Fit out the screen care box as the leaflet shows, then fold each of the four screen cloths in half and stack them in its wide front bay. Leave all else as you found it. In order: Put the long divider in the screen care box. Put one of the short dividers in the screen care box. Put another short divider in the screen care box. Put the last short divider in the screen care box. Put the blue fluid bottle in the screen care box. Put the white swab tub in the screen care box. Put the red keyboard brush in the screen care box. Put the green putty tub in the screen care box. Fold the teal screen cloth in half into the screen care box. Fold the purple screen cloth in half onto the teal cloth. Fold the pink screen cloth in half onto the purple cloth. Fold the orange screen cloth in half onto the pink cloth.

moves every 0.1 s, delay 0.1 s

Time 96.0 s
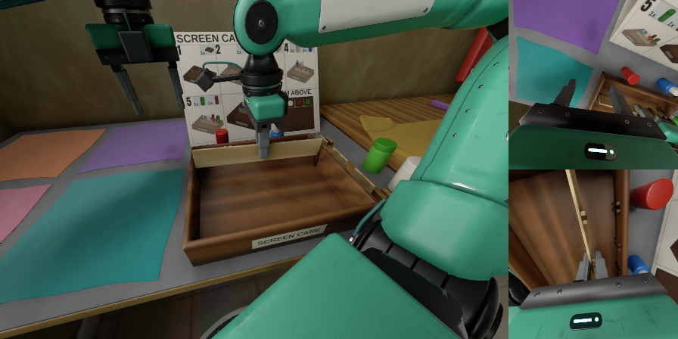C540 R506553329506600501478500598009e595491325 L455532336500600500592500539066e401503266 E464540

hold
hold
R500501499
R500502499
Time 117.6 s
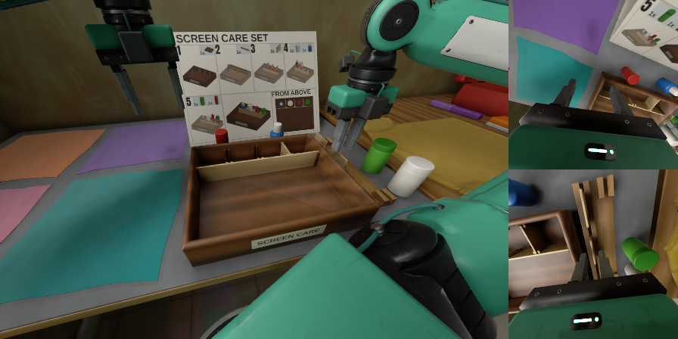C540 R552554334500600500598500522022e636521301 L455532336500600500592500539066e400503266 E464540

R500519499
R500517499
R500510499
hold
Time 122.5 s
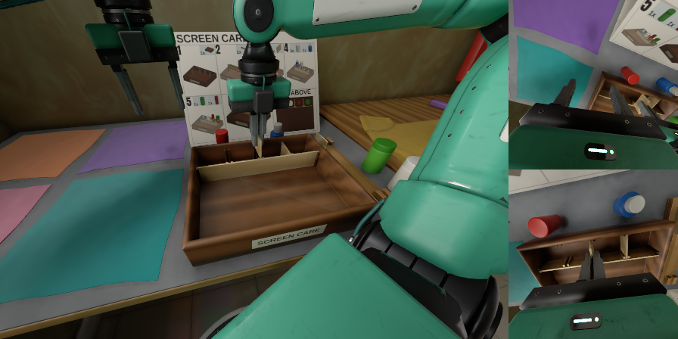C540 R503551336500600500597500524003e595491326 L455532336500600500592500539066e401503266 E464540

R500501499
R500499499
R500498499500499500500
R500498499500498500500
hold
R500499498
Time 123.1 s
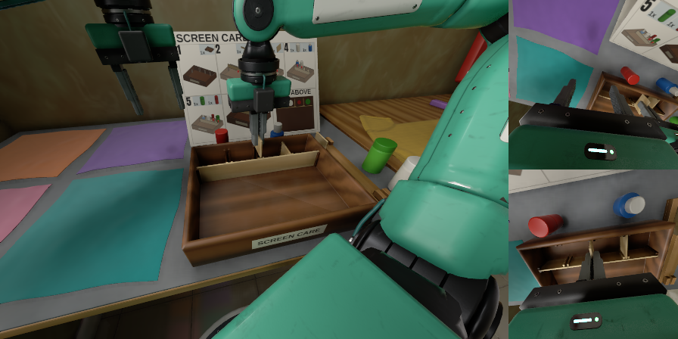C540 R503551336500600500597500525003e595491326 L455532336500600500592500539066e401503265 E464540

R500500498
R500501499
R500502499
R500503499
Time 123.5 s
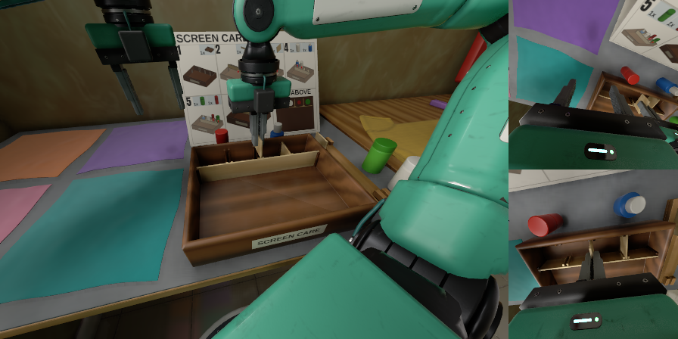C540 R503551336500600500597500525003e596491326 L455532336500600500592500539066e401503266 E464540

R500504499
R500505499
hold
hold
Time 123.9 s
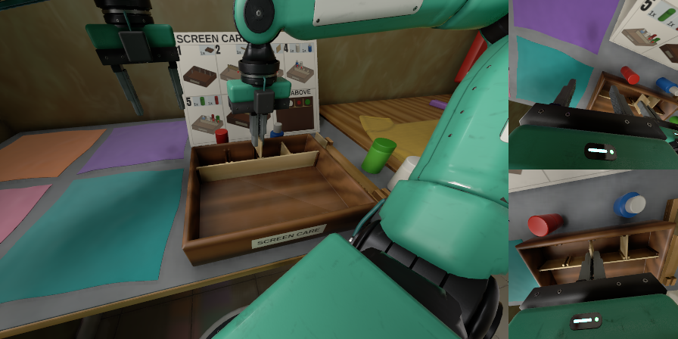C540 R503551336500600501597500525003e596491326 L455532336500600500592500539066e401503266 E464540

R500501499
R500499499
R500498499500501500500
R501498499500502500500
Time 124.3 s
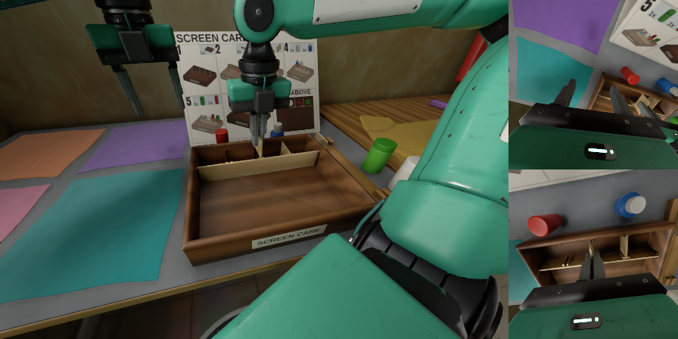C540 R504551336500600500597500525003e596491326 L455532336500600500592500539066e401503265 E464540

hold
R500499499
R499500499
R500501499
R500502499
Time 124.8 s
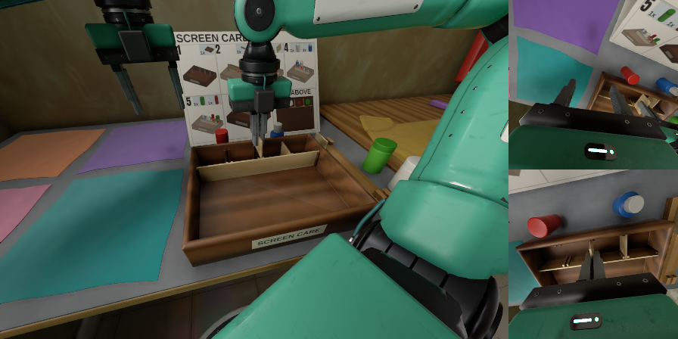C540 R504551336500600500597500524003e596491326 L455532336500600500592500539066e401503265 E464540

R500502499
R500502499
R500501498
hold
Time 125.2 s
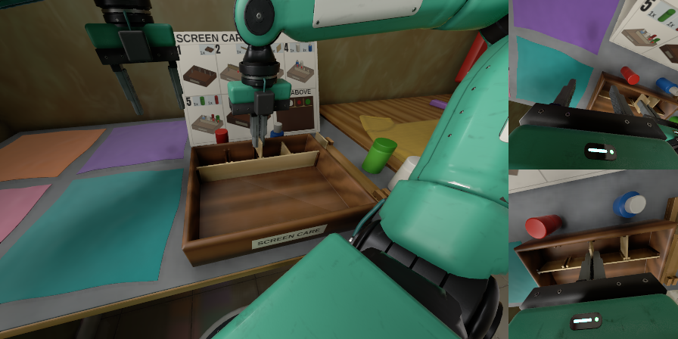C540 R504552336500600500597500524003e596491326 L455532336500600500592500539066e401503265 E464540

hold
hold
R500504499
R500509499
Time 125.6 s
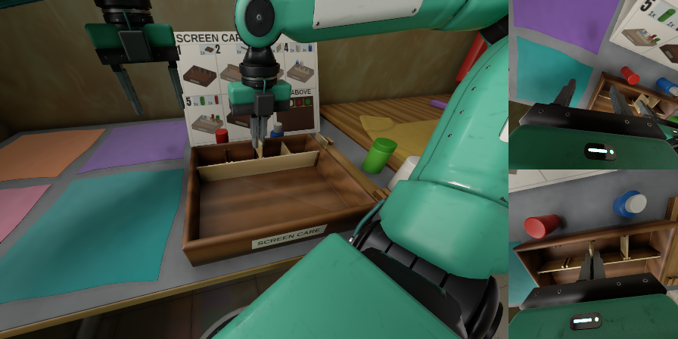C540 R504553336500600500597500524003e596491326 L455532336500600500592500539066e401503265 E464540

R500511499
R499511499
R499510499
R500510499
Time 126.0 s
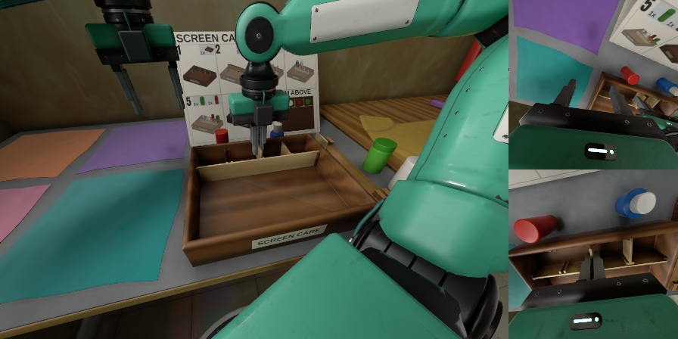C540 R504558336500600500597500524003e595492327 L455532336500600500592500539066e401503265 E464540

R500508499
R500506498
R500504498
R500504499
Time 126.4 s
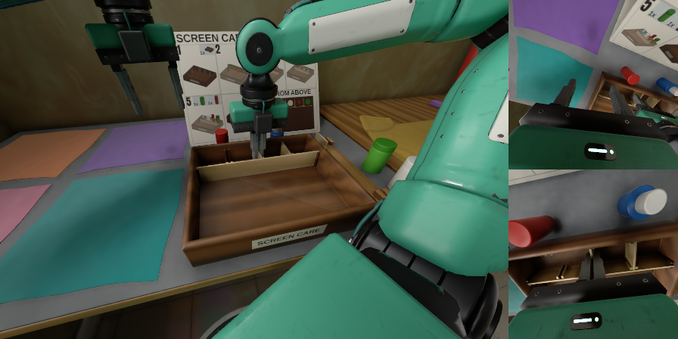C540 R504562336500600500597500524003e595493328 L455532336500600500592500539066e401503265 E464540

hold
hold
hold
R500501499501500500519
R500500499
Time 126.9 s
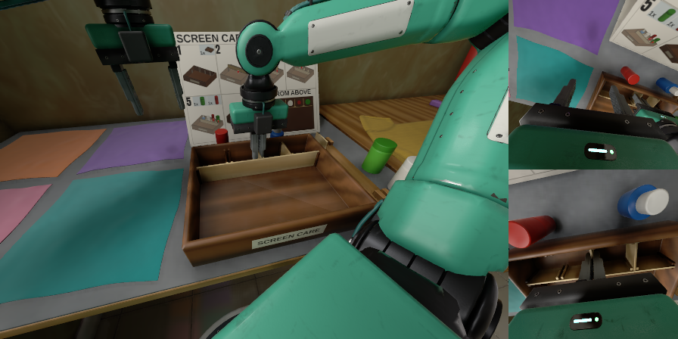C540 R504562336500600499597500524015e595493328 L455532336500600500592500539066e401503266 E464540

hold
R500496499
R500486499
R500476499
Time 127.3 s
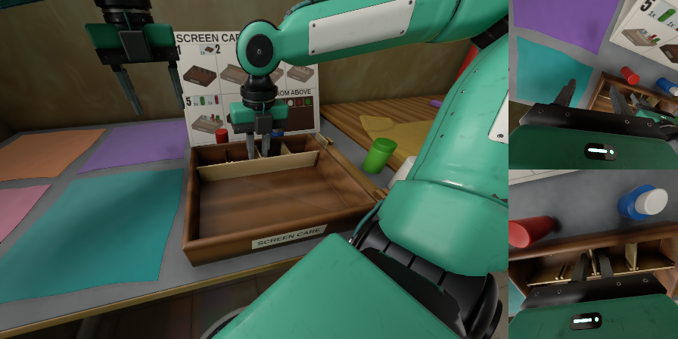C540 R504560336500600500597500524022e595492327 L455532336500600500592500539066e401503265 E464540

R500472498e501497497
R500473499
R500483499
hold
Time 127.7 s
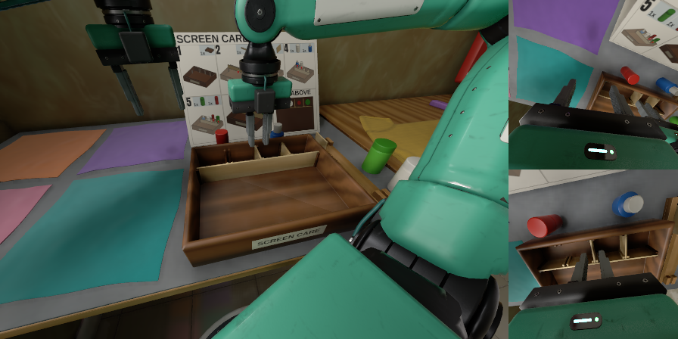C540 R504550336500600500597500524022e596491326 L455532336500600500592500539066e401503266 E464540

hold
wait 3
R500500499
hold
hold
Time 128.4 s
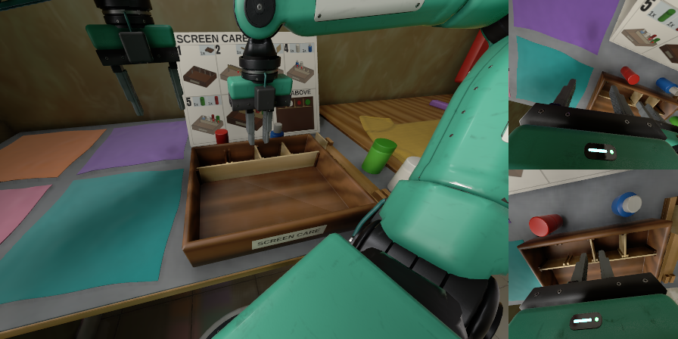C540 R504550336500600500597500524022e596491326 L455532336500600500592500539066e401503265 E464540

hold
R519499508
R539498516500501500500
R548498519
R547498518
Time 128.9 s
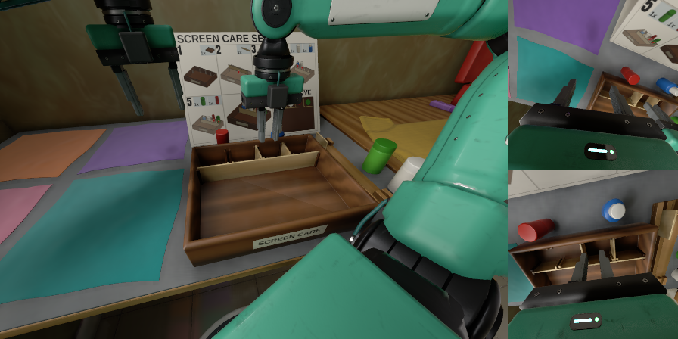C540 R512550339500600500597500523022e604497325 L455532336500600500592500539066e401503266 E464540

R546499518e535543501
R547499519e532548503
R548499519500501499500e529544498
R546499518e524533491
